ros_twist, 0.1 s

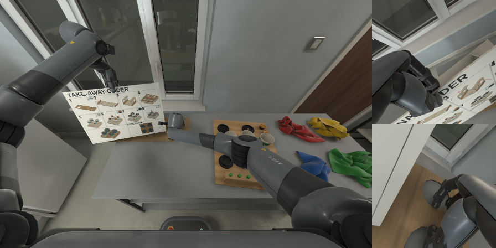R 659 51 -1, 0 1 -100, 98 -18 -1, 16, tips 16 23 108, 26 68 109, 6 44 68, -13 41 60. L 643 344 318, -34 -6 -94, -92 -20 34, 0, tips 16 -38 123, 24 -53 124, 6 -52 124, -13 -52 121. Base. Head 0 49. Camera 128 1 653, 66 0 -75, 0 -100 0

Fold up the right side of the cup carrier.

right_twist: {linear: {x: -0.085, y: -0.019, z: 0.007}, angular: {x: 0.01, y: 0.00, z: 0.13}}
right_gripper: {position: 0.001}
right_thumb: {thumb_x: 0.000, thumb_y: 0.000, thumb_z: 0.000}
right_index: {index_x: 0.000, index_y: 0.000, index_z: 0.000}
right_middle: {middle_x: 0.000, middle_y: 0.000, middle_z: -0.010}
right_ring: {ring_x: 0.000, ring_y: 0.005, ring_z: -0.010}
left_twist: {linear: {x: 0.000, y: 0.000, z: 0.000}, angular: {x: 0.00, y: 0.00, z: 0.00}}
left_gripper: {position: 0.000}
left_thumb: {thumb_x: 0.000, thumb_y: 0.000, thumb_z: 0.000}
left_index: {index_x: 0.000, index_y: 0.000, index_z: 0.000}
left_middle: {middle_x: 0.000, middle_y: 0.000, middle_z: 0.000}
left_ring: {ring_x: 0.000, ring_y: 0.000, ring_z: 0.000}
cmd_vel: {linear: {x: 0.000, y: 0.000}, angular: {z: 0.00}}
head: {pan: 0.00, tilt: 0.00}
